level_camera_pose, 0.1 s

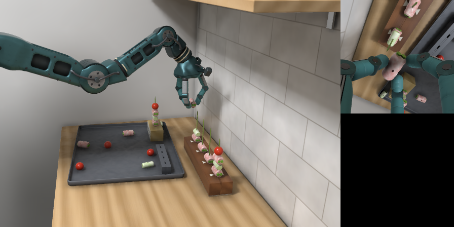R 74 394 1179, 10 100 1, -97 10 -20, 29, tips 0 -23 152, 20 11 152, -19 11 152. Base. Camera 587, 0 35 94, 100 -1 0
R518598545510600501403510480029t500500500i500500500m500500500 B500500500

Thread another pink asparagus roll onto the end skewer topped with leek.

R519599545510600501402510480014t500503499i499498499m500498500
